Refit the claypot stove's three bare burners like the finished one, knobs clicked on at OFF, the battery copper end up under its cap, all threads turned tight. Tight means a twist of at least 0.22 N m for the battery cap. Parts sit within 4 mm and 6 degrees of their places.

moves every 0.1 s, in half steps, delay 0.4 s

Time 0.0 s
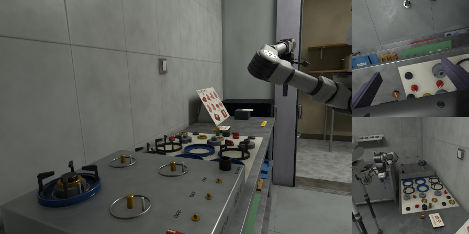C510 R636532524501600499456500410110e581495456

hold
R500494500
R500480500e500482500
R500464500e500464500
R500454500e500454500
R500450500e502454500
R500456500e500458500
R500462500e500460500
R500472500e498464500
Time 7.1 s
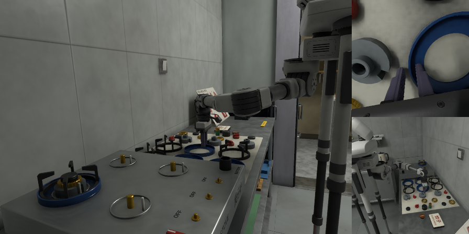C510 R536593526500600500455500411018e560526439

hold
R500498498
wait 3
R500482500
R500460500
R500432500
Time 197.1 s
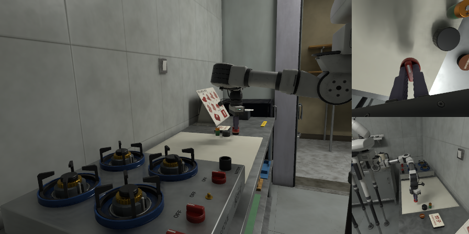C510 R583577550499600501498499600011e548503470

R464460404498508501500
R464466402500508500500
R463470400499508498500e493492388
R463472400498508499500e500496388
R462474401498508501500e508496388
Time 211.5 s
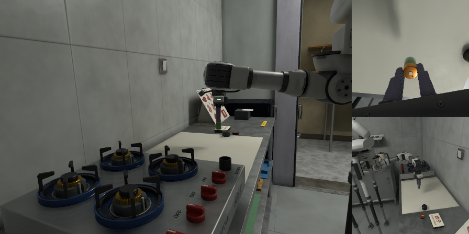C510 R554562525500600501513499599025e537503438

R480490392498490501500e521504389
R480490392498490501500
R480490392498490499500
R480488392499490498500
R480488392500490500500
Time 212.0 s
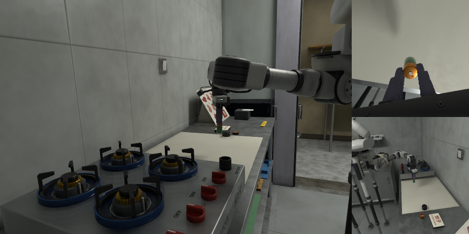C510 R549558495500600501503499600025e539501408

R480490392498490501500
R480488392498490501500e565508409
R480488392500490500500e572516411
R480488392500490500500
R480488394498490499500
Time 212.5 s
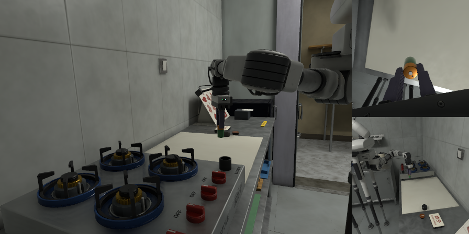C510 R544555466500600501494499600025e550502378

R480486394498490499500
R480486394500490500500
R482486399500490500500e583478453
R486488423498492501500e566466468
R491492449
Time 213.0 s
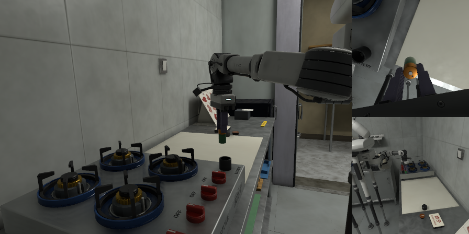C510 R539552437500600500485500599025e571505355

R495496474
hold
hold
hold
R497502490
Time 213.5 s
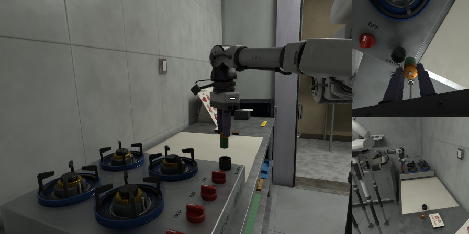C510 R536549416500600500478500598025e589501345

R496506478
R497508474
R496508476
R497510482
R499514488
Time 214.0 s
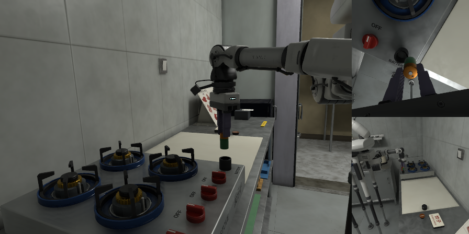C510 R535550413500600500479500598025e591502344

R498522494
R499528498500498500500
R500532500
R500534500
R500534500
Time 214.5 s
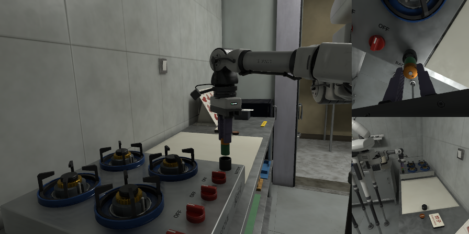C510 R535553409500600500479500598025e594504342

R500530500
R500520500
R500510500
R500504500
hold
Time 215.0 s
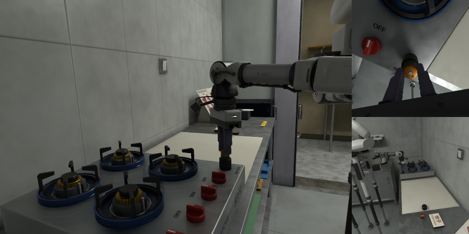C510 R535562409500600500478500597025e594508342

hold
R500502500500500500518
hold
hold
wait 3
R500490500
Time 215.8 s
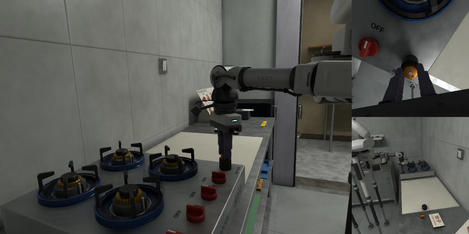C510 R535564409500600500478500597025e594510341

R501472502
R505450519500500500521
R512434546
R520438575
R525456595
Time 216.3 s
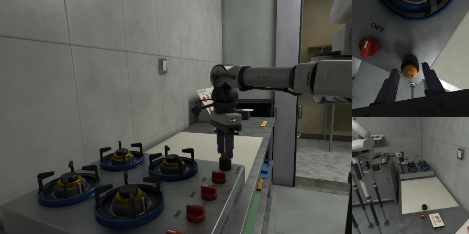C510 R535562409500600500478500597043e594509341

R527476604
R529490610e420478556
R529498612
R529504610
R528510608
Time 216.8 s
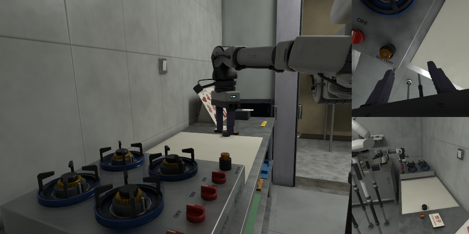C510 R539548427500600500478500597064e585499347

R529512610
R529516610
R528518608502502499500
R528518608e442500604
R528520608
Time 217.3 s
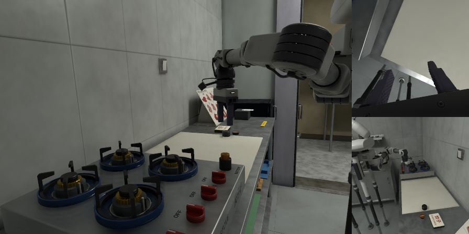C510 R547549460500600499478501597064e559491371

R528522608
R528524608
R528524608
R528526606e479516611
R528528606
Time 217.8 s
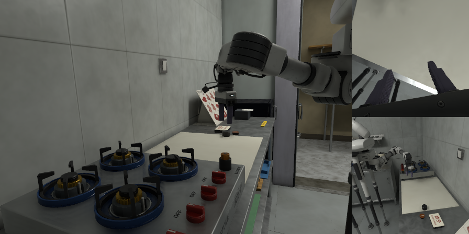C510 R554554486500600499478501598064e546490394

R528528606502500499500
R528528606
R527528604
R527530604
R528532606
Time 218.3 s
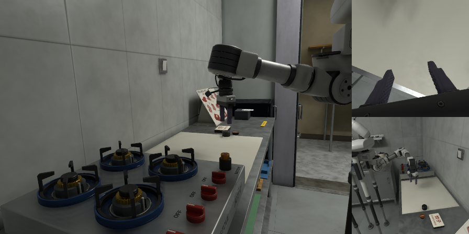C510 R561561515500600499478501598064e539492426

R528532606
R525532605
R525532603
R525532603504500499500
R523530589
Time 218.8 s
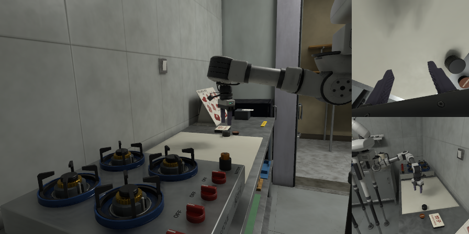C510 R568570544500600499478501598064e543498456

R515522564
R508512537
R502506514
hold
hold
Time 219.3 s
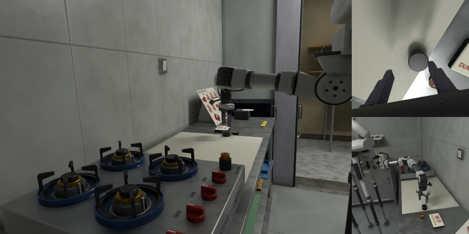C510 R575578570500600500478500598064e555506481

hold
R498518501
R496538499
R496556499
R498558501500498500460
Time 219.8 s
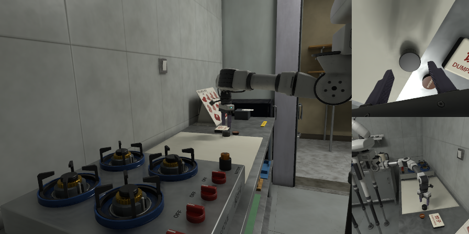C510 R575580573500600500478500598064e558508485

R500540500500498500460
R500518500500500500460
hold
R500500500500500500460
R500500500500500500460
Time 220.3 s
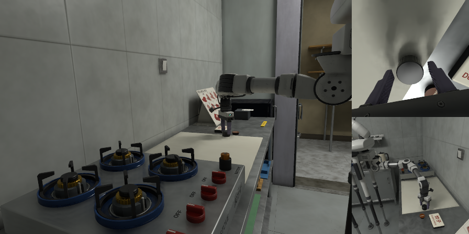C510 R575591573500600500478500597064e558513486

R500500500500500500490
R500500500500500500490
R500500500500500500490
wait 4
R499482496
R497462490
R492440469
R486430446e462460448
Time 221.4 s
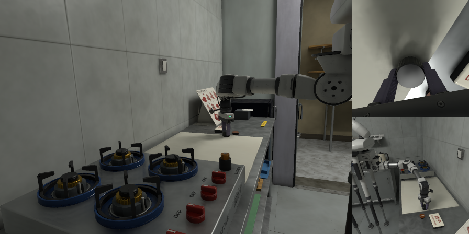C510 R575592573500600500478500598046e558514486

R480432425e453460430
R477444413498500501500
R475454403
R474460401
R474468399
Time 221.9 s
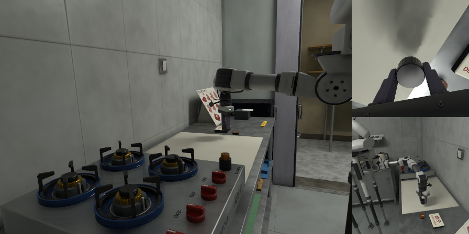C510 R572579565500600501478499598046e553508479

R471472398
R471476396
R473478396
R473482397498492501500
R471484398498482501500
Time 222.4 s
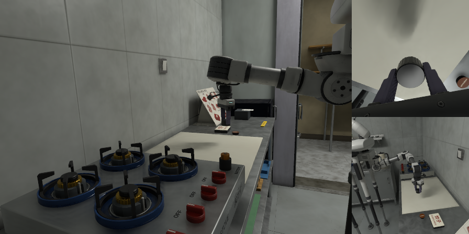C510 R566567539500600500478499597046e542498455

R472486400499474498500e503488394
R474486401499466498500e509490394
R475488403498462501500e516486396
R475488403498462501500
R475490403500462500500
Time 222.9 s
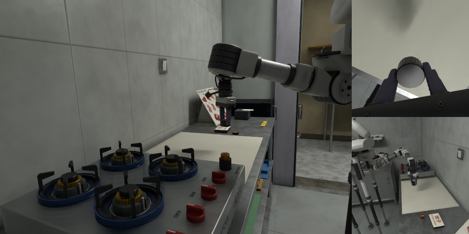C510 R559562511500600500469500595046e539491426

R473490404500462500500
R472492402499464498500
R474492401498464499500
R475492403498462501500
R475492403500462500500
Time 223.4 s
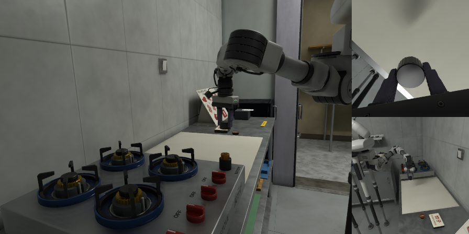C510 R553559484500600501438499579046e545488398

R475492403500464500500e565504417
R473492404498464501500
R473494404498462501500
R475494403500462500500
R475494403500464500500
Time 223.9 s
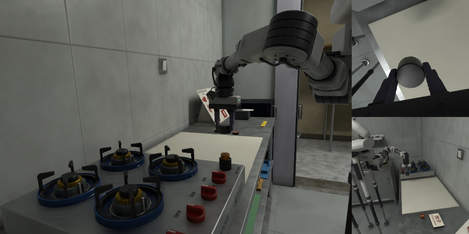C510 R546556458500600501415500553046e561485372

R475494403500464500500
R475494405500462500500
R477494411500464500500e560506468
R482496430498474501500
R488498454498482499500
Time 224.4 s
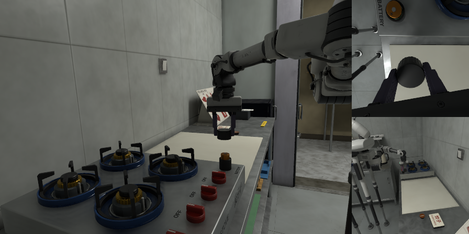C510 R539554432500600500402500521046e581485354

R494500477
R498500492500498500500
hold
hold
R499502498500490500500
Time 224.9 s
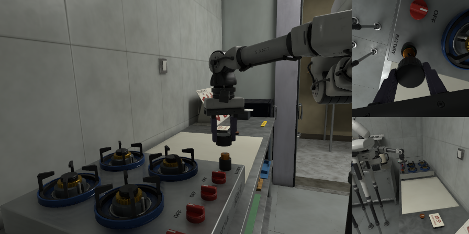C510 R535553413500600500400500495046e595486346

R500502494500478500500
R499502490500474500500
R499504490500474500500
R500504492500476500500
R500504492500478500500
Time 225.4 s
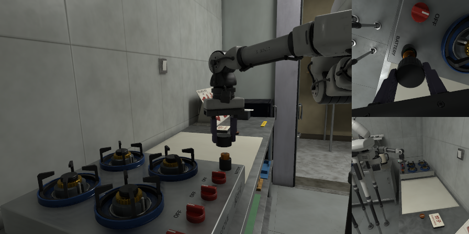C510 R535554412500600500401500490046e596486346

R500504494500482500500
R500506494500484500500
R501506496500488500500
R501508496500494500500
R499518498500498500500
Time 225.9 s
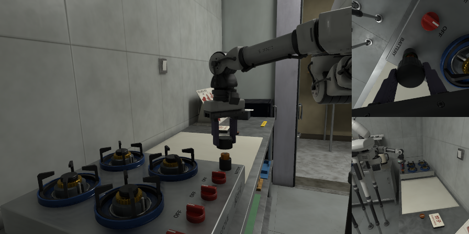C510 R535555410500600500405500468046e598484346

R500530500
R500534500
R500532500
R500526500
R498518501
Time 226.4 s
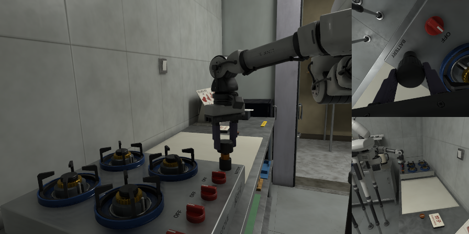C510 R535558409500600500408500461046e598484346

hold
hold
R498508501500544500500e500524492
R498508501500590500500
R498508501500610500500
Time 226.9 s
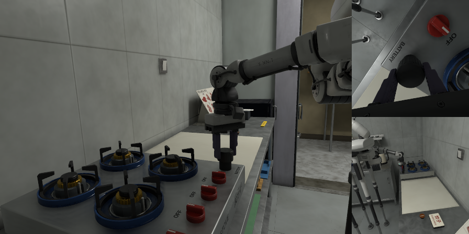C510 R535564409500600500408500461046e597487346

R501508502500612500500
R500508500498612501500
R500508500498612501500
R500508500498612499500
R500508500498612499500
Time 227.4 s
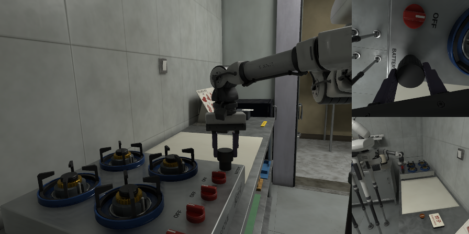C510 R535564409500600500403500523046e596492344

R500508500498612499500e496532493
R500508500498612499500
R500506500498612499500
R502506499498612499500
R502506499496612501500
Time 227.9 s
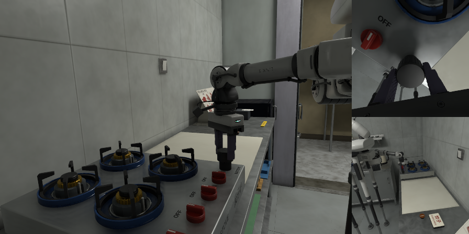C510 R535564409500600501469499595046e596497343

R501506498496612501500
R499506498496612499500
R499506498496612499500
R499506498496612501500
R499506498498612501500
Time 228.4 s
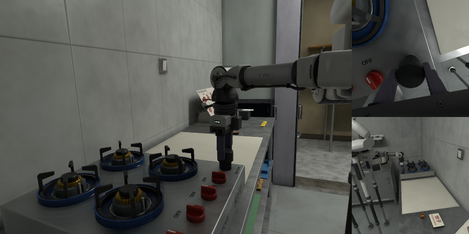C510 R535564409500600501566499575046e596504342

R499506498498612501500e498524499
R499504498498612501500
R499504498498612501500
R499504498499612502500
R499504498499612502500
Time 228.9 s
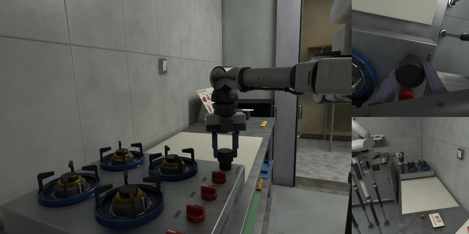C510 R535564409501600501598500482046e595508341

R499504498498612501500
R499504498498610501500
R499504498498610501500
R499504498498612501500
R499504498498606501500
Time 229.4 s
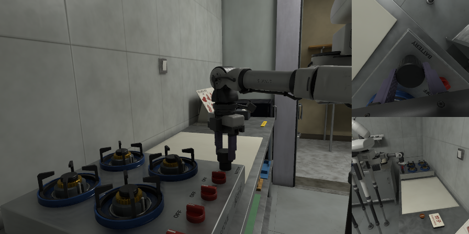C510 R535565409500600501535500406046e594512341

R499504498498566501500
R499502498498524501500
hold
hold
R499502498499500502516
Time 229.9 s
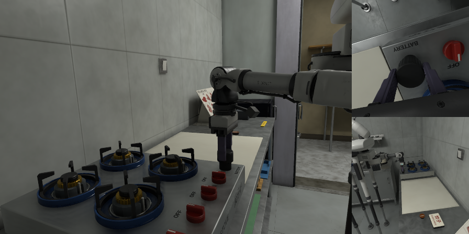C510 R535565409501600501443501418046e594515341

hold
hold
R499502498498500501500
hold
hold
R500500500500494500500
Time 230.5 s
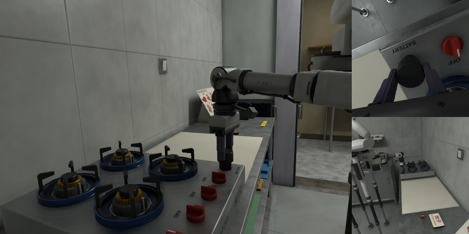C510 R535565409500600501440501420046e594515341

R500500500500456500500
R500500500500414500500e500496500
R500500500501394502500
R498500501501390502500
R500500500500390500500
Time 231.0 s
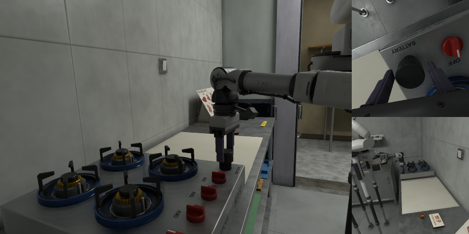C510 R535565409500600500441500419062e594515341

R500500500502390499500
R500500500502390501500e504492499
R500500500501390502500
R500500500500390500500
R500500500502390499500
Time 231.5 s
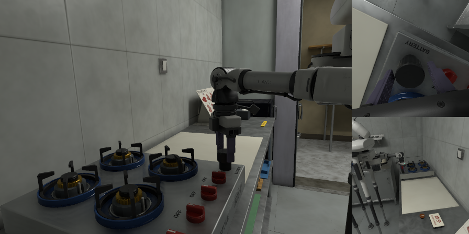C510 R535565409500600500529500404062e594512341

R500500500502390501500
R500500500501390502500e502492499
R500500500502390499500
R500500500502390499500
R500500500501390502500
